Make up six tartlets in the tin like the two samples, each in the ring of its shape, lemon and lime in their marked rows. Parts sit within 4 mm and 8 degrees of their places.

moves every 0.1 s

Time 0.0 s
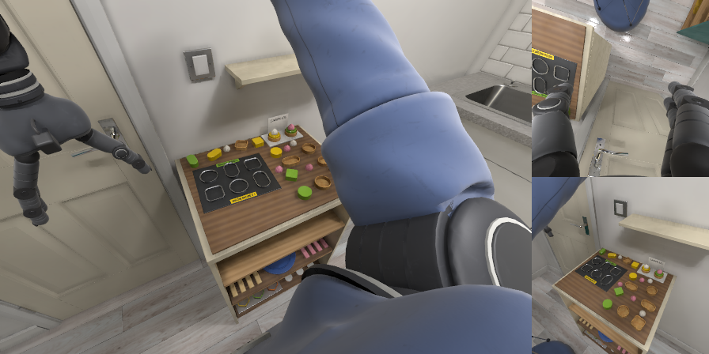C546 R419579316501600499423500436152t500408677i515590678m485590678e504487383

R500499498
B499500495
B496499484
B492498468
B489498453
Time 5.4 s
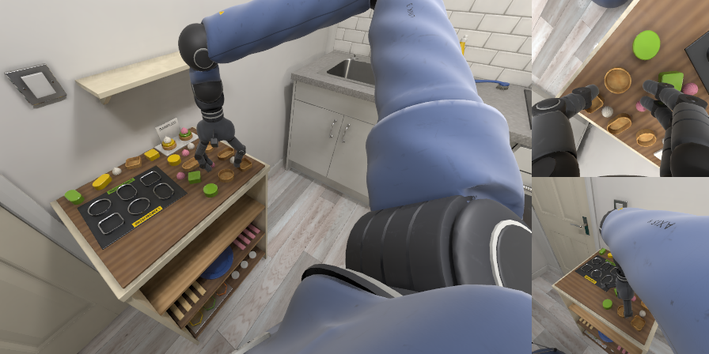C546 R464624384500600500400500494072t500452677i515547678m485547678e567507396

R504509494
R505515494t500505500i500495500m500495500
R504518494t500505500i500495500m500495500
R503517496t500505500i500495500m500495500
R501511497t500505500i500495500m500495500e500506502
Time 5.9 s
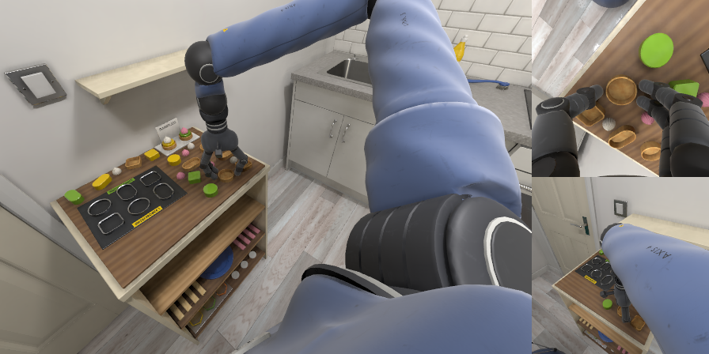C546 R466633382500600500400500494057t500460677i515539678m485539678e567511398

R500505498t500505500i500495500m500495500
Rt500505500i500494500m500494500
R500499499t500505500i500494500m500494500
Rt500500499i500494500m500499500
R500497499t500503499i500498499m500497499
R500495499t500508498i500496498m500494498
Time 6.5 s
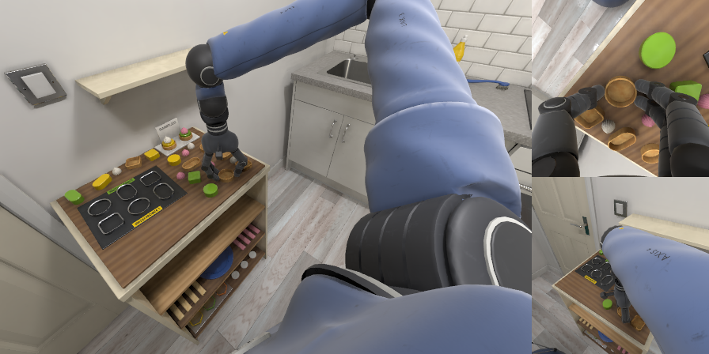C546 R466634382500600500400500494050t500462677i515533679m485536679e566511398

R500490499t500513497i500494498m500492498
R498484498500499500500t500513497i500493498m500491498
R490479493500496500500
R479477487500493500500i500492498
R465483481500491500500e465484499
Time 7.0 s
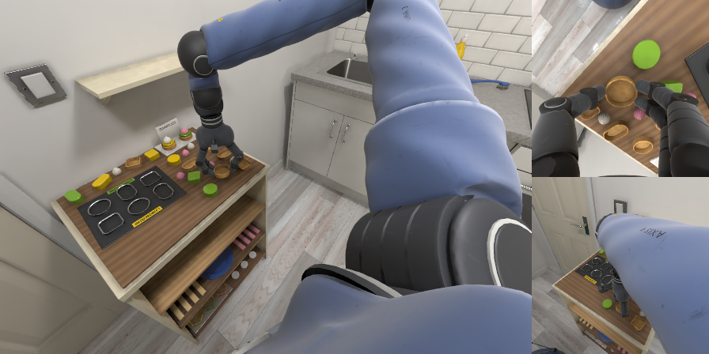C546 R462626380500600500401500488047t500464676i515533678m485535678e563507397

R455491476500491500500e450485499
R450496472500491500500e446490500
R451497472500491500500e447494499
R452497473500490501500e449496497
R452497472500490501500e448497495
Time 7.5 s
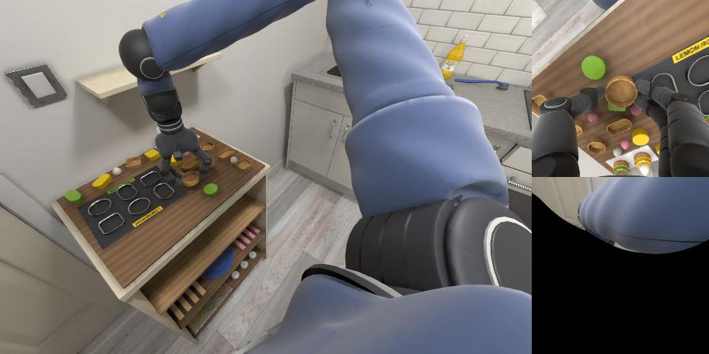C546 R438624367500600500404500472047t500464676i515533678m485535678e535500395

R452498472500491501500e448498493
R451499472500491501500e449499491
R451500473500491501500e449500489
R452501473500490501500e451501488
R457502476500490501500
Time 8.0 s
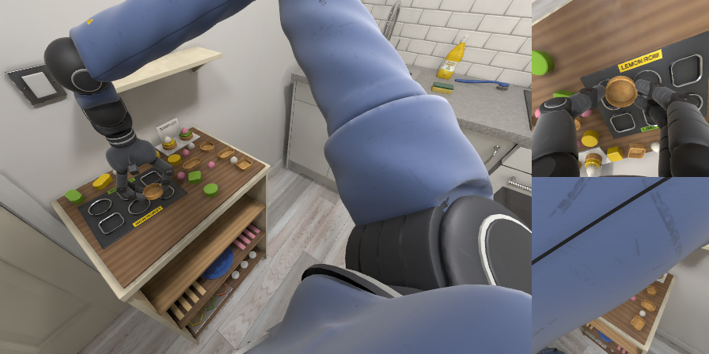C546 R413624354500600500410500456047t500464676i515533678m485535678e507498389

R466505480500491501500
R480507487500493501500
R491508494500494501500
R498505498
R500502498
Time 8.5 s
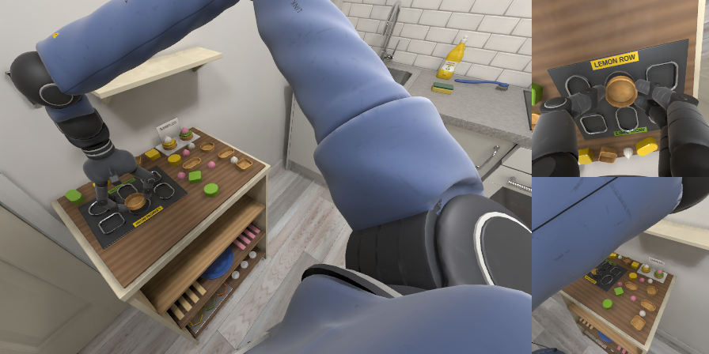C546 R403628348500600500416500445047t500464676i515533678m485535678e496501387

R500500498
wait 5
R500499499
hold
hold
R502503500
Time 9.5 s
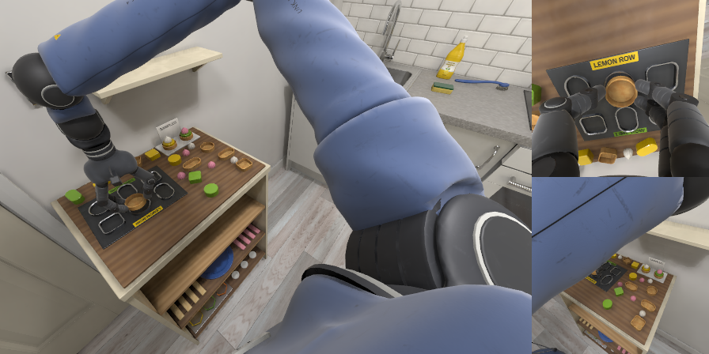C546 R403628348499600500416499445047t500464676i515533678m485535678e496501387

R503507501
R502508500
R500506499
R500504498e497502499
R500503499
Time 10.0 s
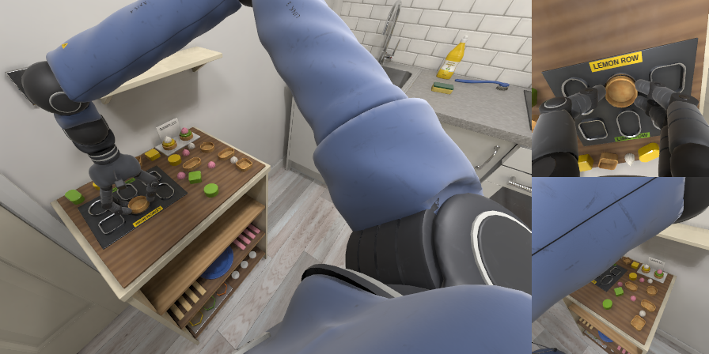C546 R403632349499600500416499445047t500464676i515533678m485535678e496503388

hold
hold
R500501499t500509498i500495499m500493498
R500502499t500503500i500498500m500498500
Rt500499500i500501500m500501500
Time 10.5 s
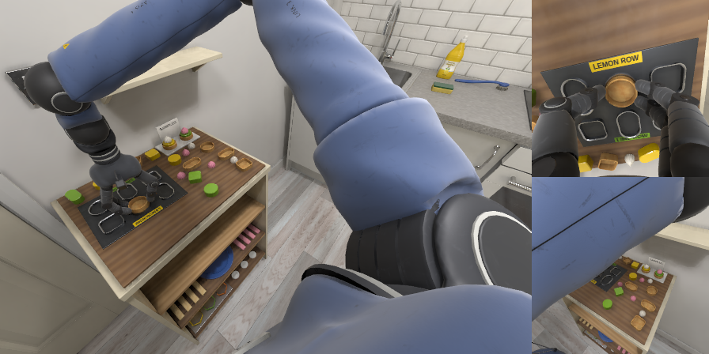C546 R403632349499600500416499445048t500464676i515533677m485536678e496503388

R500501498t500498500i500502500m500502500
R500496498t500497500i500504501m500503500
R501490500501501499500t500496500i500505501m500504500
R505484509501505500500t500490500i500512501m500509500
R511482520501509500500
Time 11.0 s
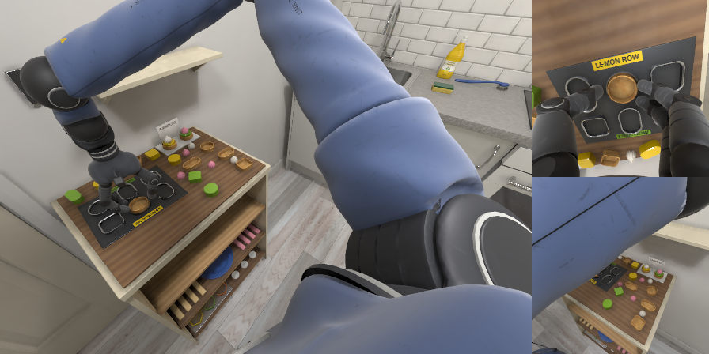C546 R404629350499600500415499448059t500458677i515539678m485541678e499501388

R519485534500512500500t500494500m500506500e530497509
R523490544500513499500e534499510
R524494548500513499500e535503511
R524495548500512499500e534505511
R524495548501512500500e533505510
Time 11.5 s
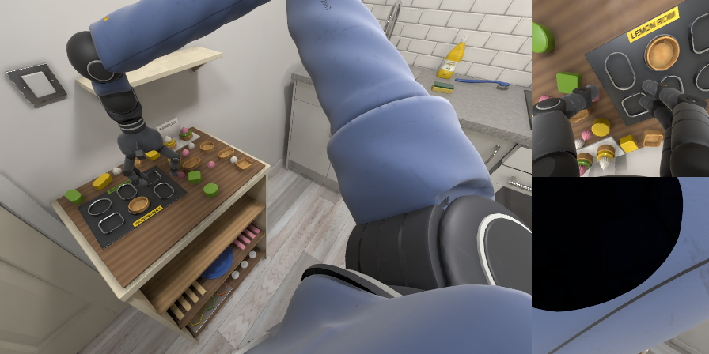C546 R414624370500600500406500466071t500452677i515546678m485546678e516501393

R525495547501512500500e532505508
R525496547501513499500e529506507
R525496547501513499500e527506506
R525496548501513499500e526505505
R525497548501512500500e524507505
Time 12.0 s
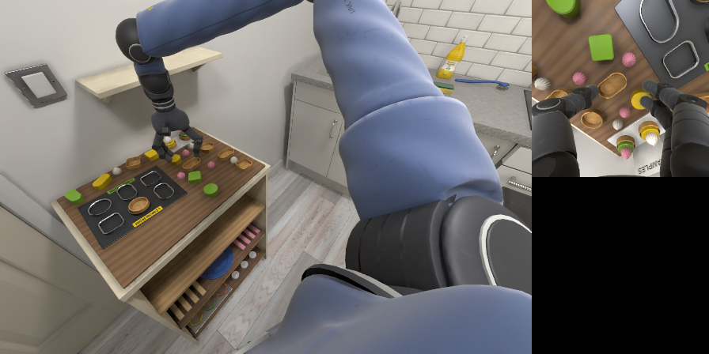C546 R428623398500600500400500490071t500452677i515546678m485546678e532503396

R524498547500512500500e522508505
R525499546500513499500e518509504
R522501542501513499500e514510504
R517503533501512500500e510510504
R511506520501510500500
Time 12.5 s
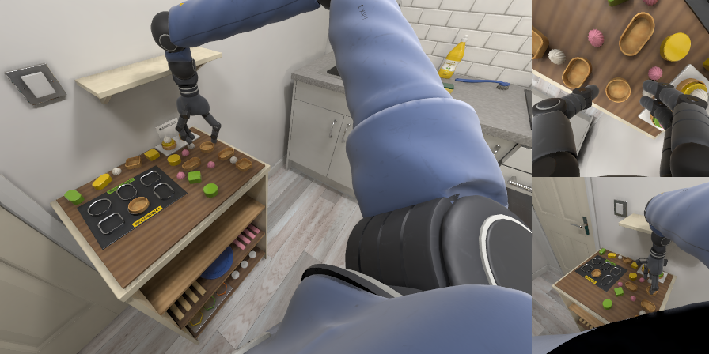C546 R440624421500600499401500513071t500452677i515546678m485546678e542507398

R505507508501507500500
R501505501501504500500
hold
hold
hold
hold
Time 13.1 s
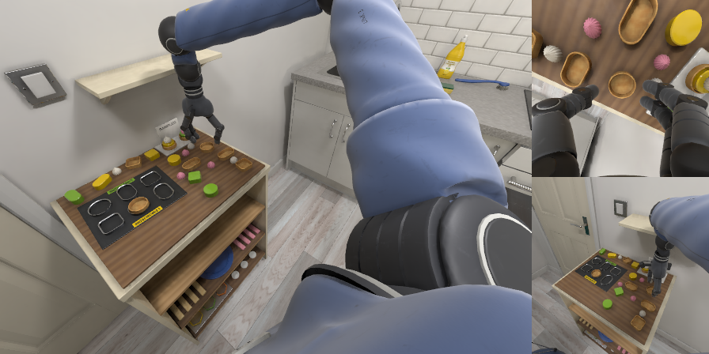C546 R441626424500600500402500520071t500452677i515546678m485546678e543509399

R499505498t500504500i500496500m500496500
R498511498t500505500i500495500m500495500
R499514498t500505500m500495500
R499512498t500505500i500495500m500495500
R500509498t500505500i500495500m500495500
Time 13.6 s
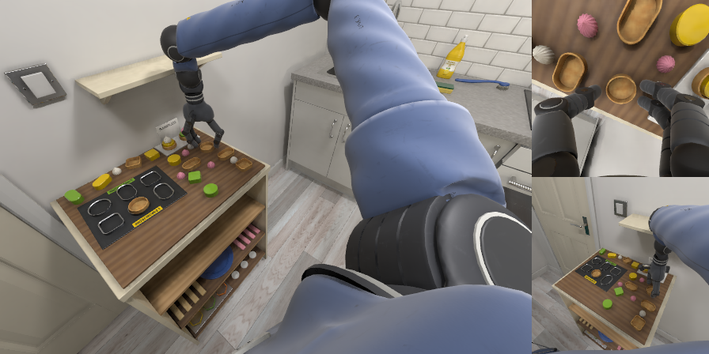C546 R441631424500600500402500520062t500457677i515542678m485542678e542512400

R500506498t500505500i500495500m500495500
R500503499t500505500i500495500m500495500
R500500499t500505500i500495500m500495500
Rt500505500i500495500m500494500
Rt500501500i500495500m500499500
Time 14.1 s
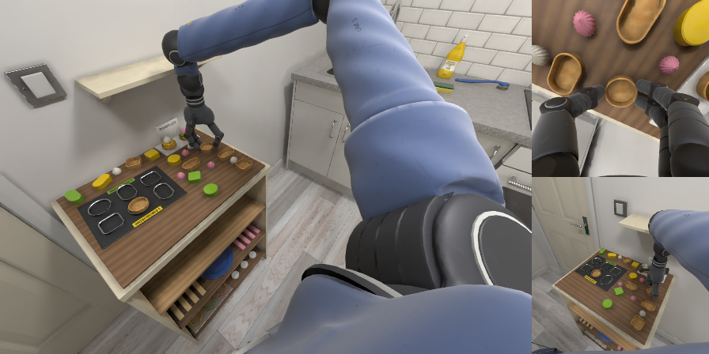C546 R441634424500600500402500520049t500464677i515534678m485535679e541513400

R500497498t500503499i500499500m500498499
R500495498t500508498i500496499m500495498
R500490496t500512497i500494498m500491498
R499486491t500512497i500492498e499492497
R493484478501497500500m500490498
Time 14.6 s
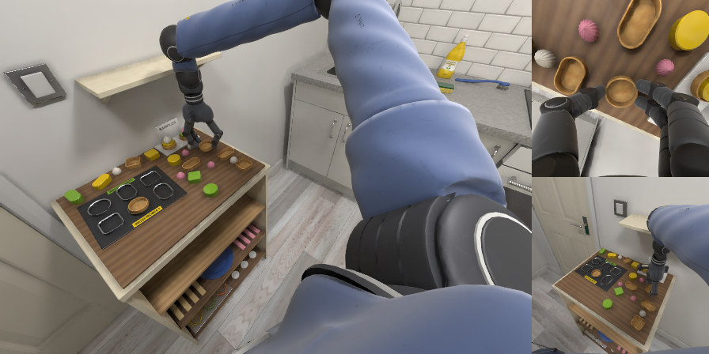C546 R441631422500600500402500520047t500465676i515534678m485535678e542511399

R486485465501494500500
R477488456500493499500
R471492453499493499500e473493497
R467494452500492500500e469494496
R466494452500492500500e467495495
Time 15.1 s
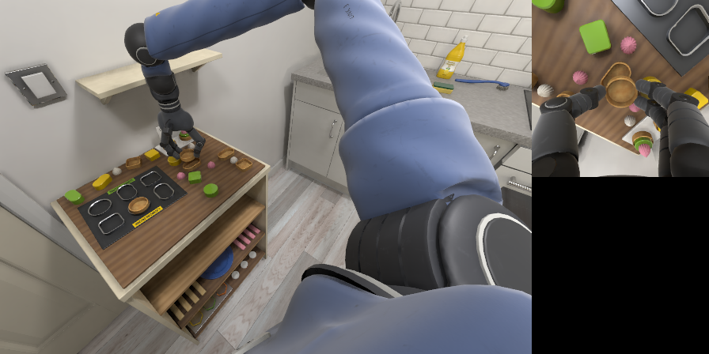C546 R429626401501600501400500508047t500465676i515534678m485535678e532506397

R465495452499492500500e464497494
R463496454499493500500e462497493
R462497455500493501500e460499492
R461496456500493501500e459499490
R461496456500492500500e459499489
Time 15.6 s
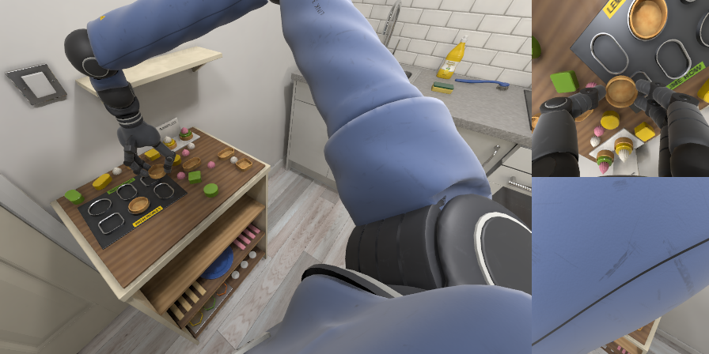C546 R408624376500600501400501493047t500465676i515534678m485535678e511503393

R460497457499492500500e457500487
R459498458499493500500e456500485
R458498459500493501500e456501483
R457499461500492501500e455503481
R457500463500492501500e455505480
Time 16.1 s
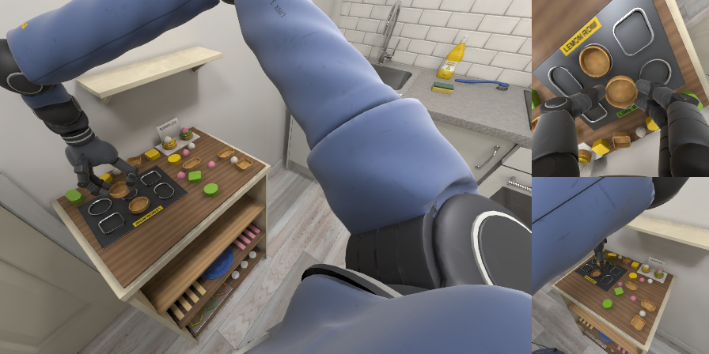C546 R388624357501600501402501481047t500465676i515534678m485535678e487502383

R459502470500493501500e460505481
R465504478500493501500
R477507488500494501500
R488507495500495501500
R496505499
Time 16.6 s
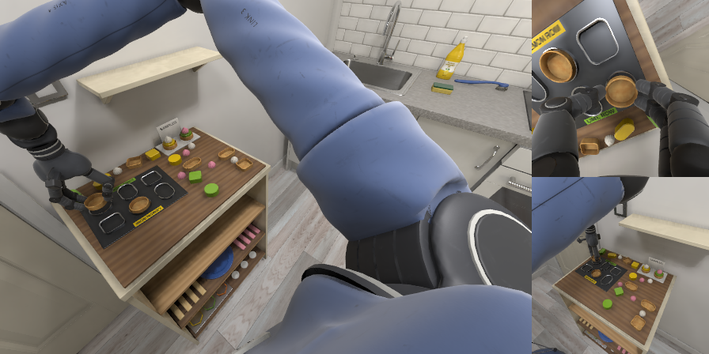C546 R373628348500600500405500469047t500465676i515534678m485535678e472505376

hold
hold
R500499498
hold
hold
R501502499
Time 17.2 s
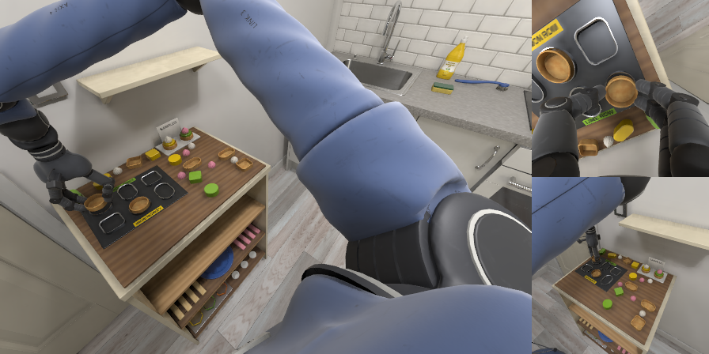C546 R373628347499600500405500469047t500465676i515534678m485535678e472505376

R501506499
R501508499
R500507499
R500506499
R500504498
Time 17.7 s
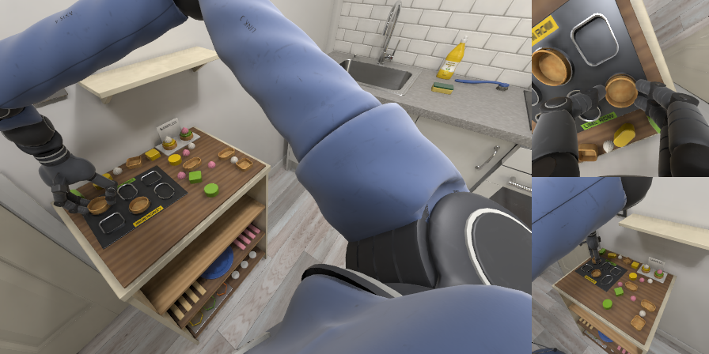C546 R373632347499600500405500469047t500465676i515534678m485535678e472508377

hold
hold
R500500499t500506499i500496499m500495499
R500500499t500499500i500499500m500500501
Rt500498500i500501500m500502500
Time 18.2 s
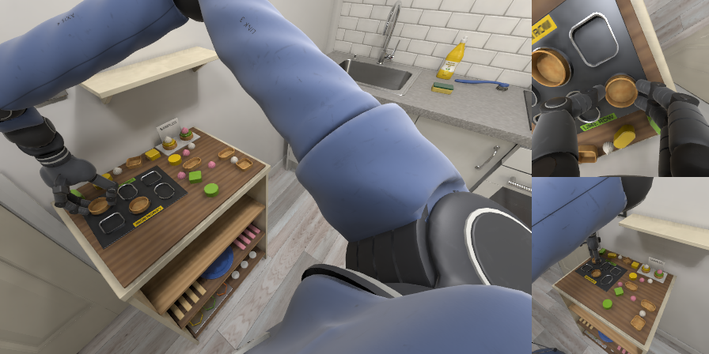C546 R373632347499600500405499469048t500464677i515534678m485535678e472508377

Rt500497500i500503500m500503500
R500495498t500497500i500504500m500504500
R502489500500499499500t500492500i500509500m500508500
R510484506500497500500t500485500i500516500m500516500e511488502
R521483514501495500500t500485500i500516500m500515500
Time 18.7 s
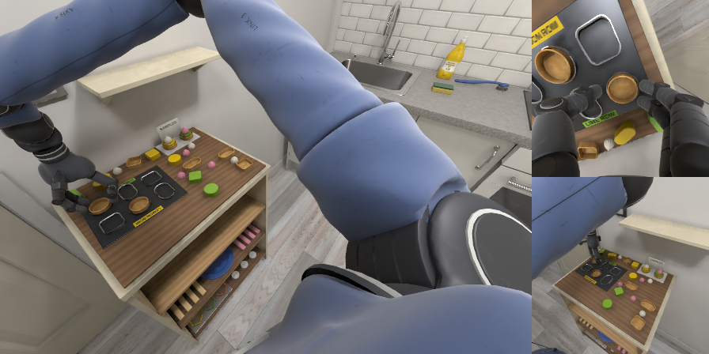C546 R375629348500600500406500467066t500455677i515543678m485544678e474505377

R534485524500494500500
R542491530500494499500t500495500
R545494534500494499500e545494519
R545495533500493499500e545493516
R545495532500493499500e546495516
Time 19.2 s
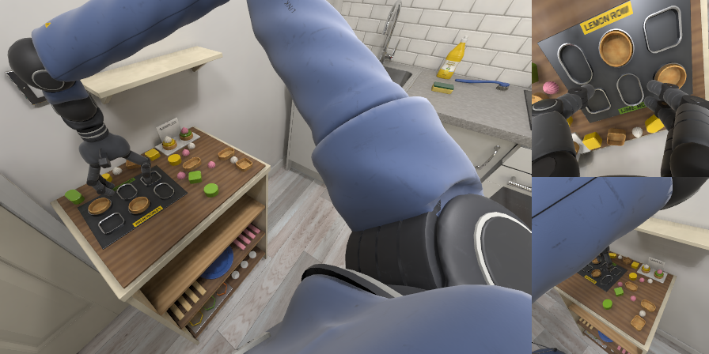C546 R393625362499600501410500457087t500445677i515554678m485554678e496500386

R546496532500493499500e546497515
R545496532500494499500e545498513
R545497532500494499500e545499511
R545496532500494499500e545499509
R546497533500493499500e545501508
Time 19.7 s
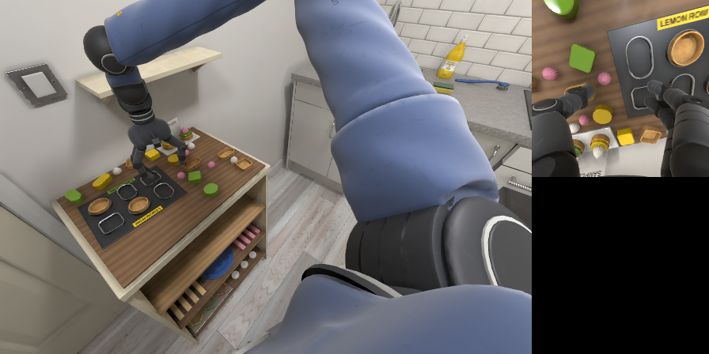C546 R419623382499600500416500446087t500445677i515554678m485554678e521498393

R546497533501493499500e545502507
R545497532501494499500e544502505
R545497532500494499500e543503504
R545497532500494499500e543503502
R546499533501493499500e542504501
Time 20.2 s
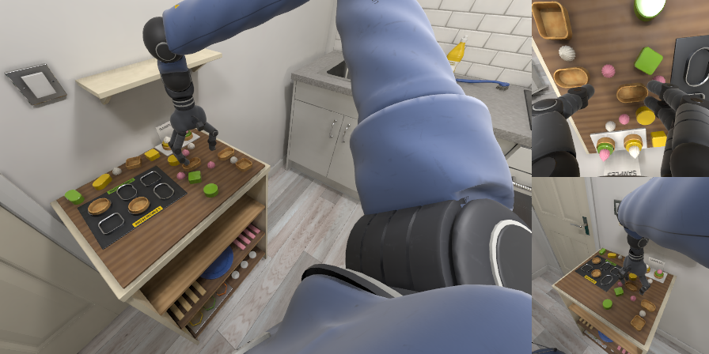C546 R441623398499600500423499437087t500445677i515554678m485554678e546498395

R545500532501493499500e539506500
R540501528500494499500e533507500
R532503522500494499500
R519505513501495499500
R509507505501496499500e507514505
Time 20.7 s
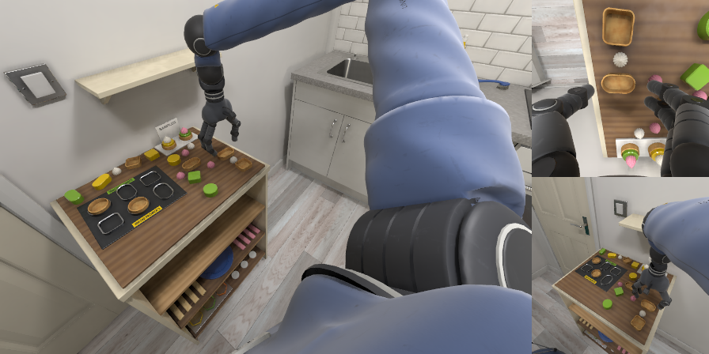C546 R460624413500600500431500428087t500444677i515554678m485554678e562501394

R503505501e504518507
R501502500e503515506
hold
hold
hold
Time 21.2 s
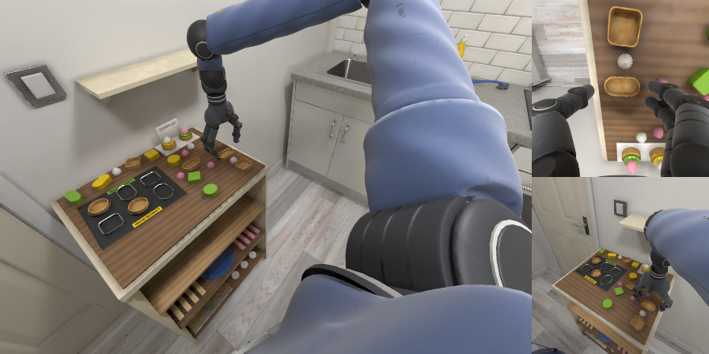C546 R462627414500600500433500426087t500444677i515554678m485554678e563506396

hold
hold
R499498498
hold
hold
hold
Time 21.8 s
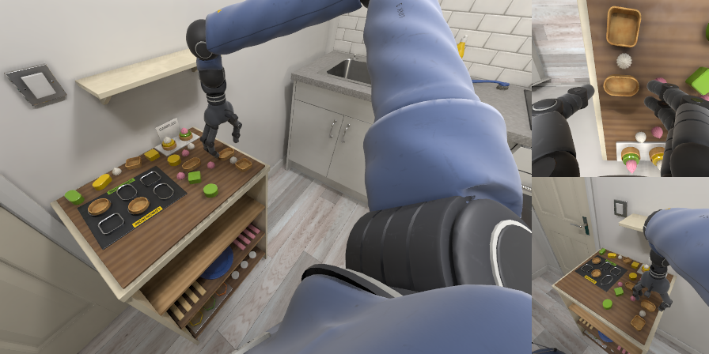C546 R462627413500600500433500426087t500444677i515554678m485554678e563506396

R500504499t500505500i500495500m500495500
R500510499
R500513499i500495500m500495500
R499512498t500505500i500495500m500495500
R499509498t500505500i500495500m500495500
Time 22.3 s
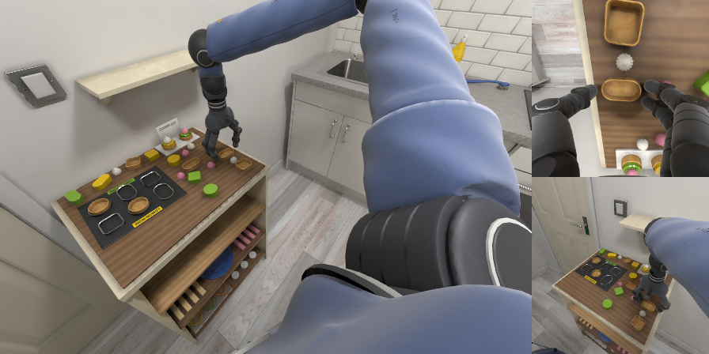C546 R462632414501600500433501426077t500450677i515549678m485549678e562509397

R500506498t500505500i500495500m500495500
Rt500505500i500495500m500495500
Rt500505500i500495500m500495500
Rt500505500i500495500m500495500
Rt500500499i500495500m500500499
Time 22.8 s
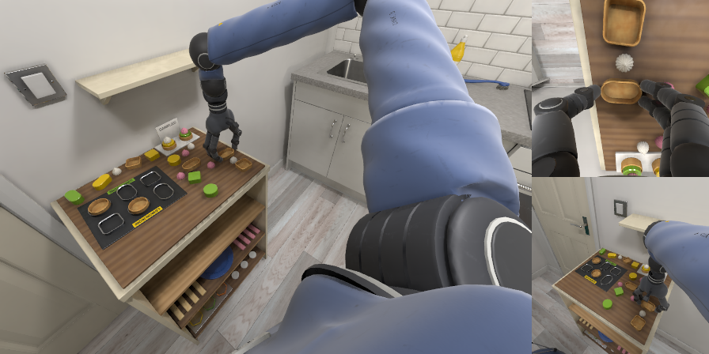C546 R462634413500600500433500426064t500456677i515542678m485543678e562510398

R500498499t500503499i500499500m500498499
R500496499t500508498i500496499m500495499
R500491499500499500500t500513498i500494499m500492499
R499486498500498500500i500492499m500491499
R495480495500492500500
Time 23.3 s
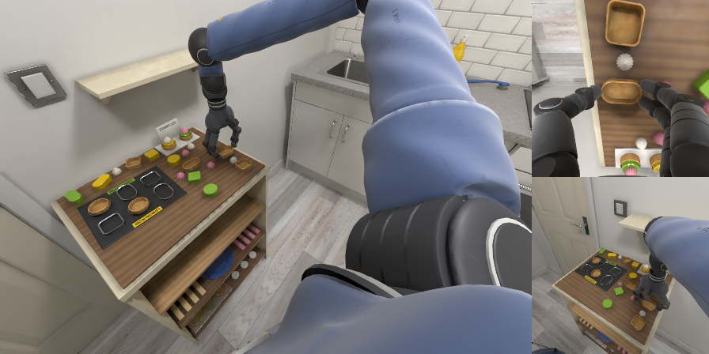C546 R462631413500600500434500425062t500457676i515542678m485543678e563509397

R488477491500486500500i500491499m500490499e491485495
R477482485500483500500
R468490479501482499500m500491499
R464495476500481499500
R463496475500481500500e465492499
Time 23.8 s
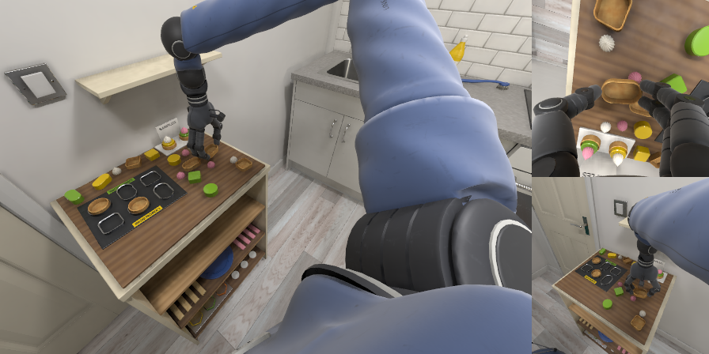C546 R448624404501600501462501407062t500457676i515541678m485542678e551502396

R464497475500481501500e466493498
R464497474500482500500e465494498
R464498474500482500500e464496497
R463498474500481500500e464496496
R464498475500481501500e465497495
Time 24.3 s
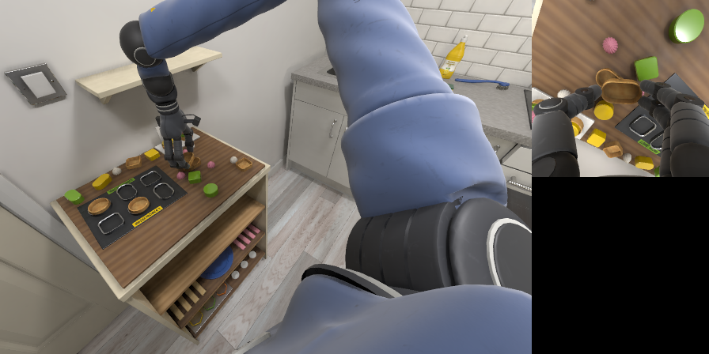C546 R429623392501600501495501400062t500457676i515541678m485542678e532497394

R464498475500481501500e465497494
R464498475500482500500e464497493
R463498475500482500500e463498492
R463498475500481501500e464499491
R464499474500481501500e465499490
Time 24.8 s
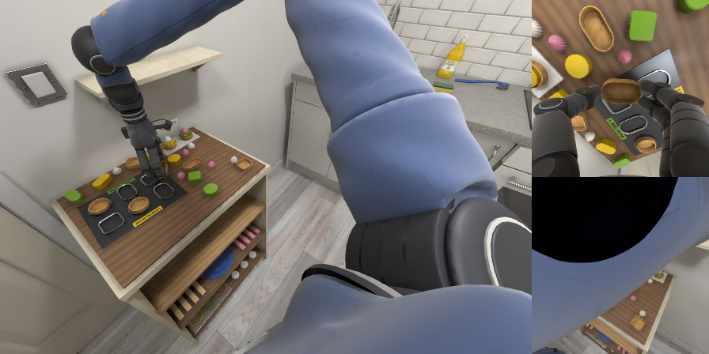C546 R412623380500600501526501403062t500457676i515541678m485542678e512494389

R464499475500482500500e464499489
R464500475500482500500e463500488
R463501475500481501500e464501487
R465501475500481501500e465501486
R469502478500481500500e468502487
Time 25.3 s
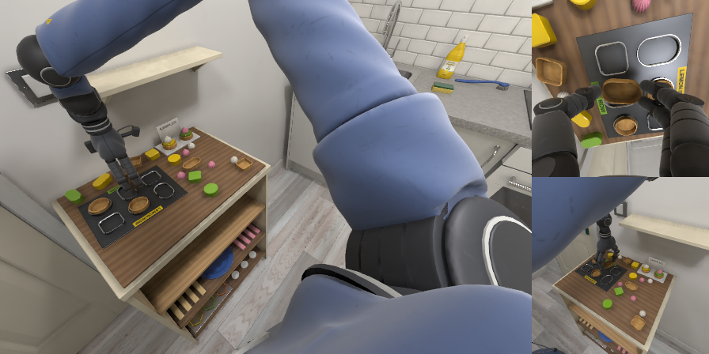C546 R391624367500600501560501420062t500457676i515541678m485542678e493493381

R475505482500482500500e473503489
R485507489500485501500
R494507494500489501500
R499504498500494501500
R500502499
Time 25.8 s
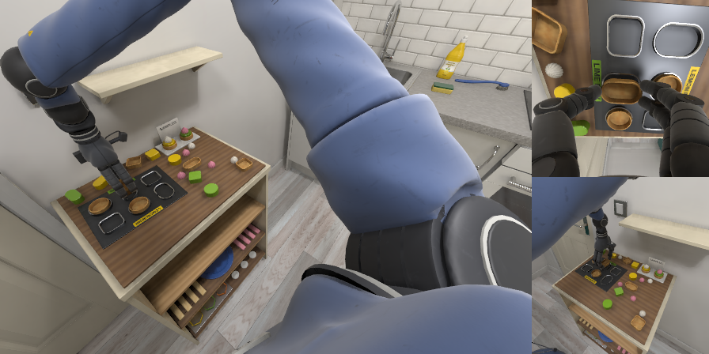C546 R386628363499600500575501434062t500457676i515541678m485542678e485494378

R500500499
hold
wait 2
R501502499
R501506500
R501508500
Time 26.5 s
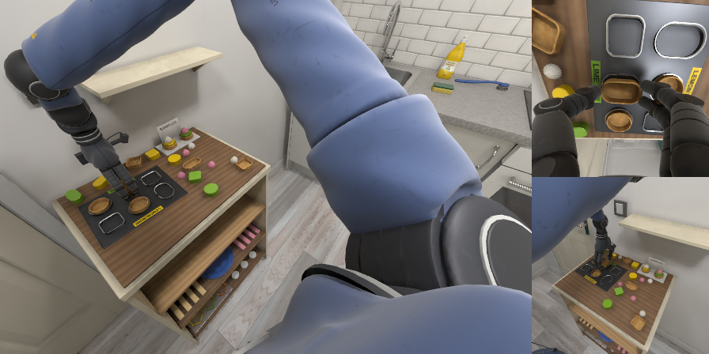C546 R386629364499600500575501434062t500457676i515541678m485542678e485495379

R500507499
R500505499
R500503499
hold
hold
